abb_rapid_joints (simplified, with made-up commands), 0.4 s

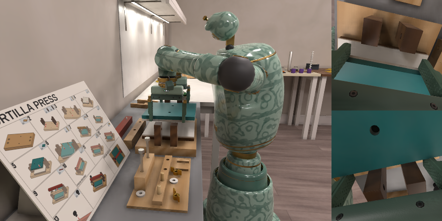R joints 116 -2 -89 98 -113 113 164, 374 75 118, -2 -7 -100, 98 -18 -1, 110. L joints 127 66 -102 127 -118 116 101, 416 291 119, 1 6 -100, 98 -18 0, 110. Torso joints 228. Base. Camera 445 1117 397, -3 -96 -29, -100 3 -1
T_ROB_R: MoveAbsJ [115.7,-2.2,-88.6,98.4,-112.6,112.9,164.1], v10, fine, tool0;
T_ROB_R: g_MoveTo 109.8;
T_ROB_L: MoveAbsJ [126.5,65.6,-102.4,126.7,-117.7,115.8,101.1], v10, fine, tool0;
T_ROB_L: g_MoveTo 110.0;
Set_torso [228.4];
Set_base [0.0,0.0,0.0];

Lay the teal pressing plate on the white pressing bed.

T_ROB_R: MoveAbsJ [112.7,-3.0,-90.3,99.2,-115.2,109.3,165.7], v80, fine, tool0;
T_ROB_R: g_MoveTo 109.7;
T_ROB_L: MoveAbsJ [121.9,65.4,-102.4,127.5,-118.3,111.4,104.9], v80, fine, tool0;
T_ROB_L: g_MoveTo 109.9;
